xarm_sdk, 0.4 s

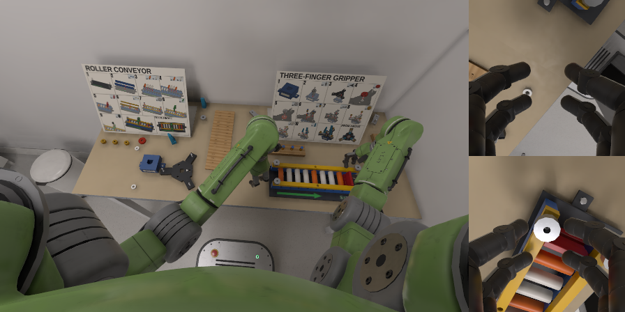R 463 -441 79, 0 0 -100, -88 -48 0, 33, tips 19 -25 147, 18 24 147, -18 23 147, -18 -23 146. L 385 -38 137, -1 1 -100, -85 -53 0, 32, tips 19 24 146, 18 -24 146, -18 -23 147, -18 23 147. Base. Camera 97 3 806, 47 4 -88, 8 -100 0
right.set_servo_cartesian([462.9, -441.4, 79.2, 179.9, 0.0, -61.5])
right.set_gripper_position(222)
right.move_thumb(18.6, -24.7, 146.7)
right.move_index(18.4, 24.3, 146.7)
right.move_middle(-18.4, 23.4, 146.7)
right.move_ring(-18.4, -23.4, 146.3)
left.set_servo_cartesian([384.7, -38.3, 136.5, 179.8, 1.0, -57.8])
left.set_gripper_position(213)
left.move_thumb(18.8, 23.9, 146.3)
left.move_index(18.4, -23.6, 146.5)
left.move_middle(-18.4, -23.3, 146.7)
left.move_ring(-18.4, 23.0, 146.6)
base.move(0.0, 0.0, 0.0)

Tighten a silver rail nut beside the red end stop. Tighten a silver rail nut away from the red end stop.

right.set_servo_cartesian([454.0, -450.9, 78.5, 180.2, -0.1, -20.9])
right.set_gripper_position(224)
right.move_thumb(18.5, -25.2, 146.6)
right.move_index(18.4, 24.4, 146.7)
right.move_middle(-18.4, 24.3, 146.7)
right.move_ring(-18.4, -24.3, 146.3)
left.set_servo_cartesian([445.8, -116.6, 120.4, 180.0, 0.0, -39.3])
left.set_gripper_position(212)
left.move_index(18.4, -23.9, 146.6)
left.move_middle(-18.4, -22.9, 146.0)
left.move_ring(-18.4, 23.3, 146.4)
